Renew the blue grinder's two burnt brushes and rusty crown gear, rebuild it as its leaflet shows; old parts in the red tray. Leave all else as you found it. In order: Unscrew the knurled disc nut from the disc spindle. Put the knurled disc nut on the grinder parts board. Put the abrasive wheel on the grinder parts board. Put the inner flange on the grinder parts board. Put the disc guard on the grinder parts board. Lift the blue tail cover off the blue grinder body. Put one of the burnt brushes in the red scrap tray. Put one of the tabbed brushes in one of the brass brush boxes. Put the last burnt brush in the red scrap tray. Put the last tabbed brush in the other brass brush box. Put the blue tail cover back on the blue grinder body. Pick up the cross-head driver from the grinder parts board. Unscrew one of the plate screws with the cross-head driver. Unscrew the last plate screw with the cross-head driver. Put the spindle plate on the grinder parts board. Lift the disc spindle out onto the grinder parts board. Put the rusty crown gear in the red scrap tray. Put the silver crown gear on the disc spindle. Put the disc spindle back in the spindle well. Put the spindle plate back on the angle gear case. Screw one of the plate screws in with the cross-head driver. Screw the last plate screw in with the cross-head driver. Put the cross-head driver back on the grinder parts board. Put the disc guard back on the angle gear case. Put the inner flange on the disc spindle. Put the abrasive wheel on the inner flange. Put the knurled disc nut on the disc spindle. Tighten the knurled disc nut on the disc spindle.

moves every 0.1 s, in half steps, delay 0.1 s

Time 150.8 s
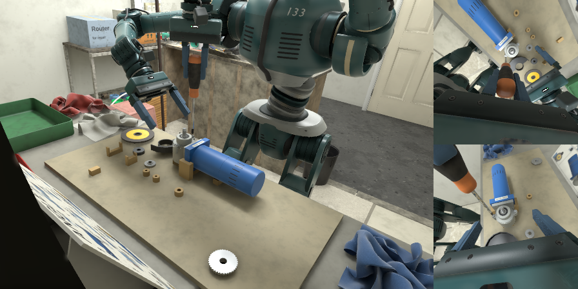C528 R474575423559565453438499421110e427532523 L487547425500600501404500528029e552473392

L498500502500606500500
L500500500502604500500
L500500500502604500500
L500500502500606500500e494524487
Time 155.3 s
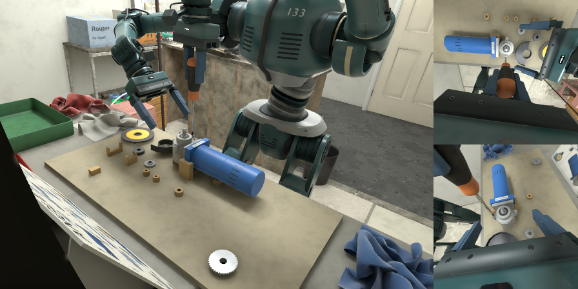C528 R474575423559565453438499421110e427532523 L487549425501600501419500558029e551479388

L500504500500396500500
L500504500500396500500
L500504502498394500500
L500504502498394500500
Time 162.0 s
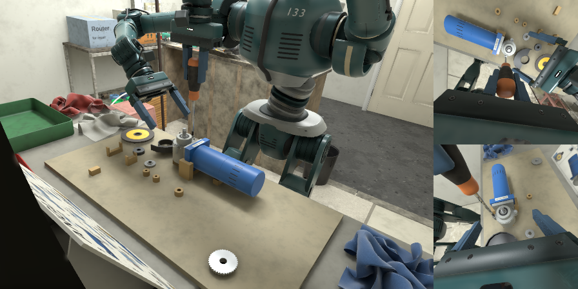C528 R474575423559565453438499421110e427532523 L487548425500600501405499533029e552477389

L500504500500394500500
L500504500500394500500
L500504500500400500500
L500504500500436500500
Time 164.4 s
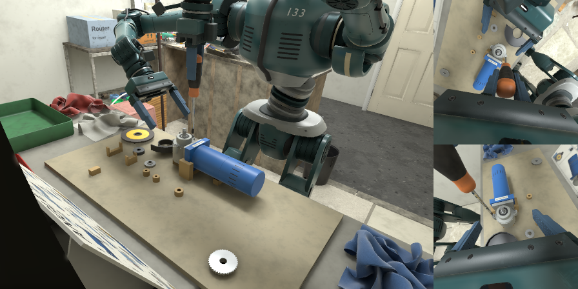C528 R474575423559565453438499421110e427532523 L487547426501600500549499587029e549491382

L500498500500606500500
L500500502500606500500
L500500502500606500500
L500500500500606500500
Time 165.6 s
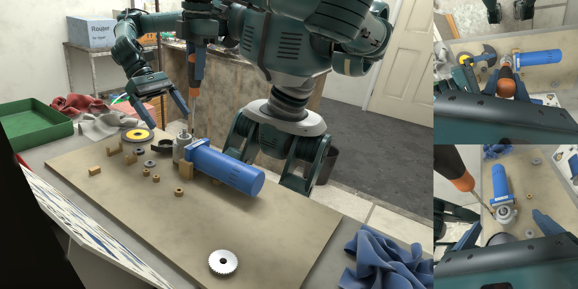C528 R474575423559565453438499421110e427532523 L488547426499600499552499414029e546503379

hold
L500502498
L500504498
L500508498
L500512500500492500500
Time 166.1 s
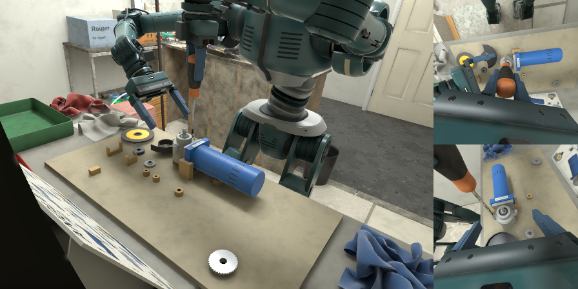C528 R474575423559565453438499421110e427532523 L488547425499600499552499414029e546504379

L500508500500456500500
L500504500500416500500e506482501
L500502500500398500500
L500502500500394500500
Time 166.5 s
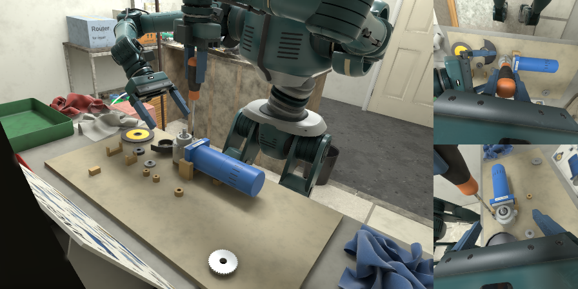C528 R474575423559565453438499421110e427532523 L488548426500600499583499444029e547501379

L500502500500394500500
L500502500500394500500
L500502500500394500500
L500502500500394500500
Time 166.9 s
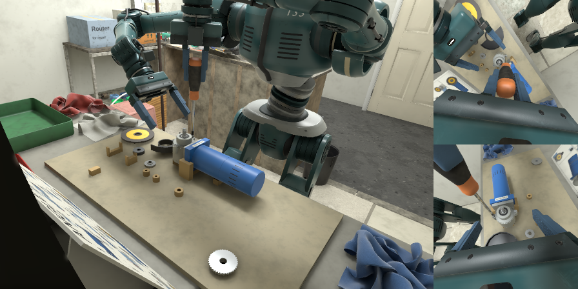C528 R474575423559565453438499421110e427532523 L488548426501600499598499521029e548497380

L500502500500396500500
L498502500500394500500e503474510
L498502500500394500500
L500502500500394500500
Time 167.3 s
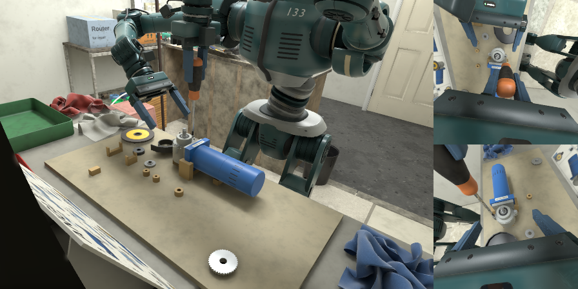C528 R474575423559565453438499421110e427532523 L487548425501600500553499585029e548492381

L500504500500394500500
L500504500500396500500
L498504500500394500500
L498504500500394500500e504468516
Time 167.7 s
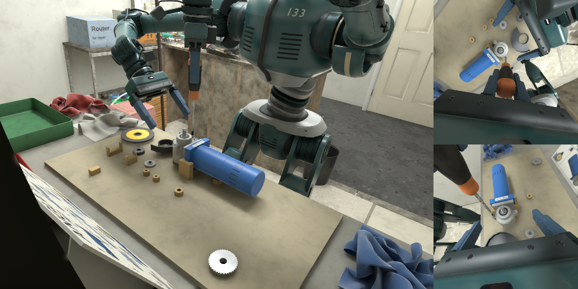C528 R474575423559565453438499421110e427532523 L487548425501600501476499597029e550487383

L500504500500394500500
L500504500500394500500
L500504500500394500500
L500504500500394500500
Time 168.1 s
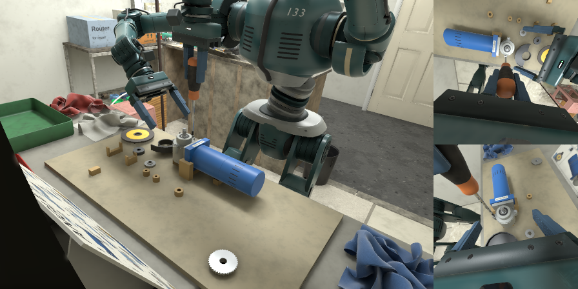C528 R474575423559565453438499421110e427532523 L487548425500600501414499550029e551481387

L500504500500394500500
L500504502500394500500
L500502502500396500500
L500502502500402500500
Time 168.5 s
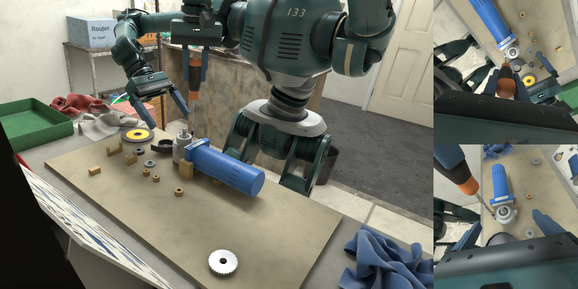C528 R474575423559565453438499421110e427532523 L488548425499600501404499473029e552474391

L500502500500438500500
hold
hold
hold
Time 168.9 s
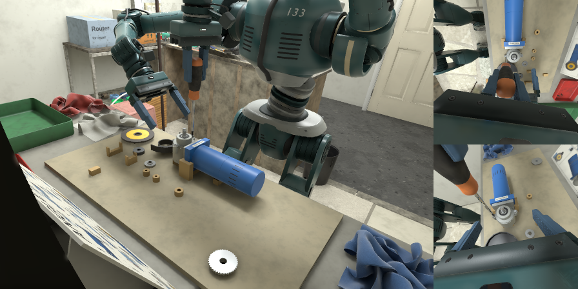C528 R474575423559565453438499421110e427532523 L488548425499600500421499439029e552472394

R505500507 L500482502
R512502514 L502462502
R515502518 L500450502500500500500
R515500518 L500452502500508500500
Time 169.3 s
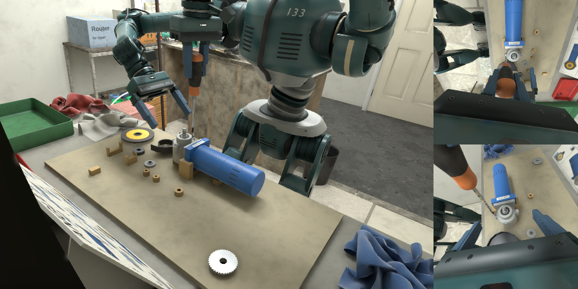C528 R475575424559565453438499421110e427532524 L488545425499600500420499440029e553470394

R513500518e502492514 L500470500500546500500
R513500518e502490512 L500490498500584500500
R513498516 L498500498500602500500
R513500516 L498500498500604500500e491526479
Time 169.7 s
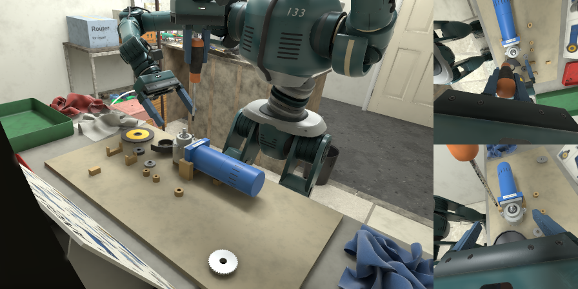C528 R478575429559566453438499421110e427530528 L488538425499600501402499478029e554474391

R515500518 L498500500500604500500
R513500516 L500500500500606500500
R507500509 L500500498500606500500
L498500498500606500500
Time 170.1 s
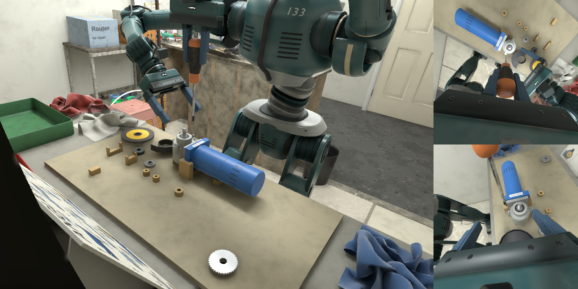C528 R481575432559566453438499421110e428530530 L487538425500600501411500546029e552478388

R500500500 L498500500500606500500
L500500502500606500500
L500500500500606500500
L500500500500606500500
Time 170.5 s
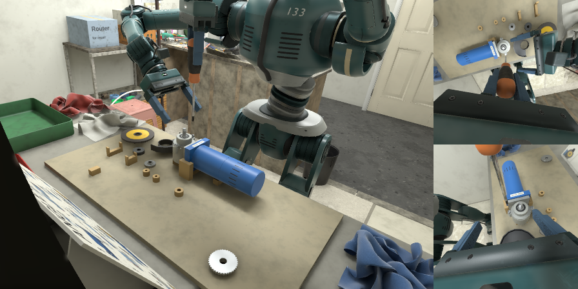C528 R481575432559565453438499421110e428530531 L487538425501600501482500598029e550486384

L500500500500604500500
L502500500500604500500e493520495
L502500500500606500500
L500500500500606500500
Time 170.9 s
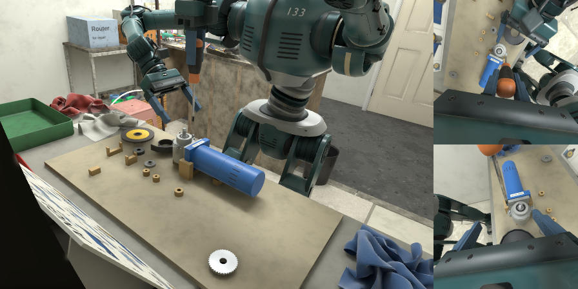C528 R481575432559565453438499421110e428530530 L487538425501600500558500582029e548492382

L500500502502606500500
L498500502500606500500
L500500500500606500500
L500500500500606500500
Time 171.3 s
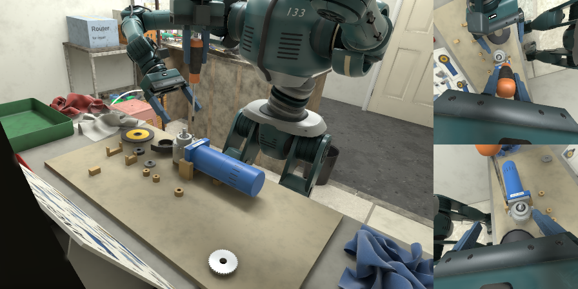C528 R481575432559565453438499421110e428530531 L487538426501600499599500515029e546497381

L500500500500606500500e498508498
L500500500500606500500e502490502
L502498500500606500500
L499500496500598500500
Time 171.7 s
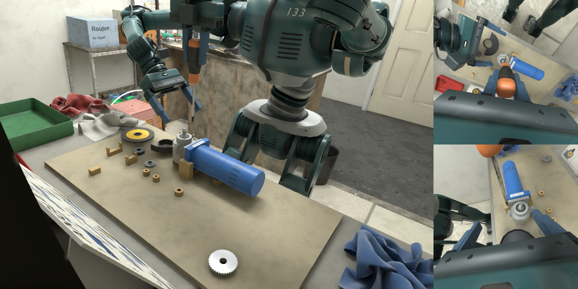C528 R481575432559565453438499421110e428530531 L488538425500600499580500440029e546498380

L487500482500562500500e496506501
L475500467e501488504
L463512455e503486504
L458524448498500500500
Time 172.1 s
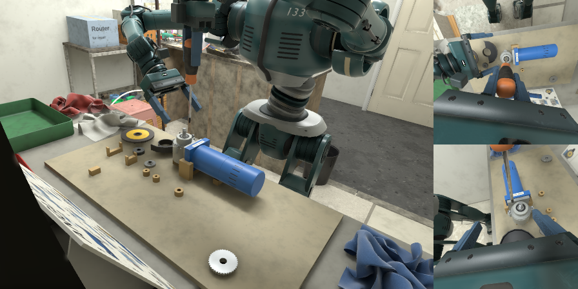C528 R481575432559565453438499421110e428530531 L484538420500600499552500415029e546498381

L470534460
L485536478
L495530491
L498520498
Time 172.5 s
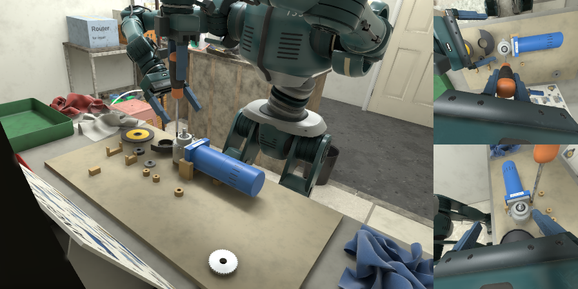C528 R481575432559565453438499421110e428530530 L478546413500600499552499415029e545501380

L498510502
L500504502
hold
hold
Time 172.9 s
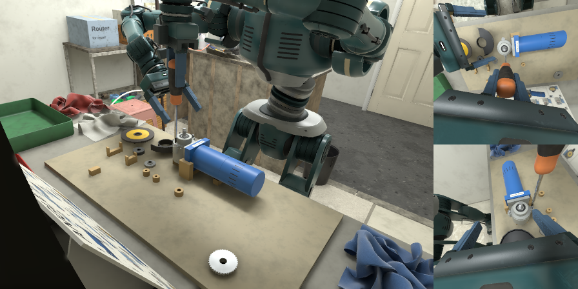C528 R481575432559565453438499421110e428530531 L478548413500600498552499415029e545502380

L498500498
L496504499
L496510499
L498512500500492500500
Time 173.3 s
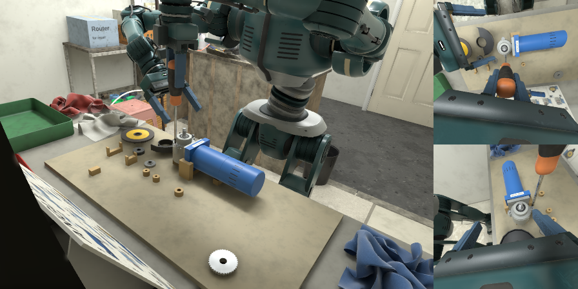C528 R481575432559565453438499421110e428530531 L478548413500600498552499415029e545503380

L500508500500456500500
L498506500500416500500
L498506498500398502500
L500504498498394502500
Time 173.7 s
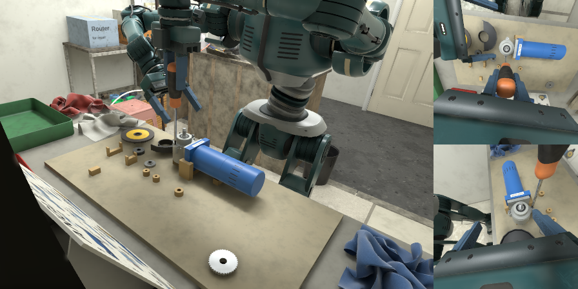C528 R481575432559565453438499421110e428530531 L478549413501600499577499436029e545502380

L500504500498394502500e506482501
L498504498500394500500
L498504498500394500500
L498504500498394500500
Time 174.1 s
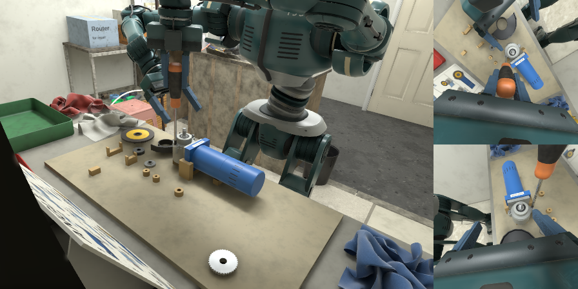C528 R481575432559565453438499421110e428530531 L477549413502600500598498520029e545498381

L498504500498394500500
L498504500498394502500
L498504500498392502500e505480505
L498504498500394502500
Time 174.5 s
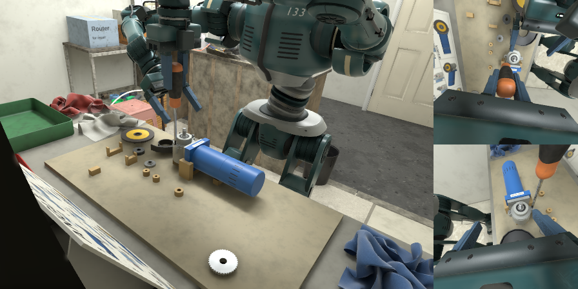C528 R481575432559565453438499421110e428530530 L477549413502600500553499585029e546495382

L498504498500394502500
L498504500498394502500
L498504500498394502500e504474512
L498504500500394502500
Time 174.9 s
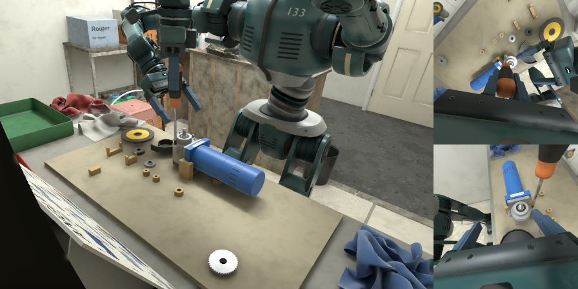C528 R481575432559565453438499421110e428530530 L477549413502600501476500597029e546490384

L498504498500394502500
L498504500498394502500
L500504500498394502500
L500504500498394502500
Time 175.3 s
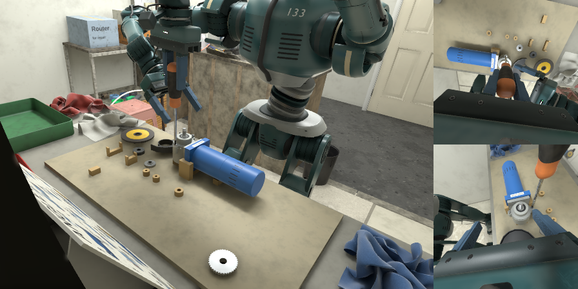C528 R481575432559565453438499421110e428530531 L477549412501600501414500550029e547485387

L500504498500394502500
L498504500500394500500e501470520
L498504500498394500500
L500504500498400500500
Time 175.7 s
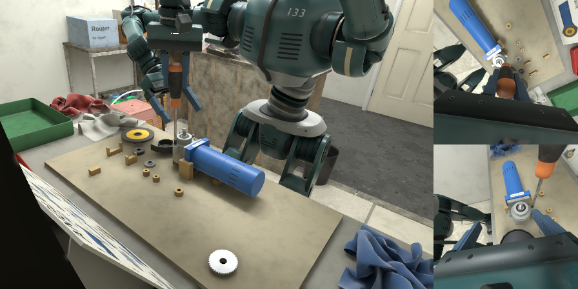C528 R481575432559565453438499421110e428530530 L478549412500600501404500473029e547479391

L500504500500438502500
L500504500500478502500
hold
hold
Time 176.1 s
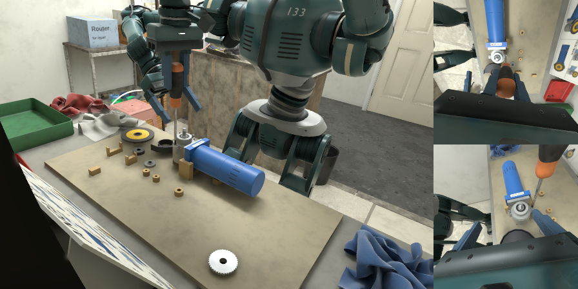C528 R481575432559565453438499421110e428530530 L478549412499600501421500439029e548477392

L498496500
L498486498500510500500
L498486498500546500500
L500494500498584500500
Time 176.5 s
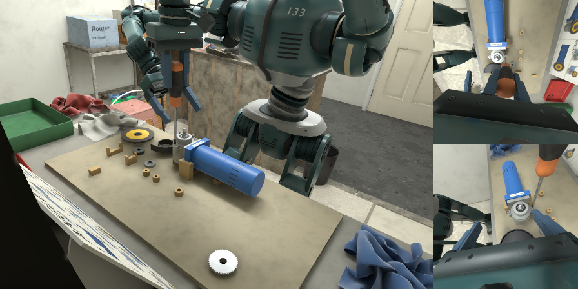C528 R481575432559565453438499421110e428530530 L478548412499600501419500441029e548477392

L500500500500602500500
L500500500500604500500
L500500498500606500500
L500500500500606500500
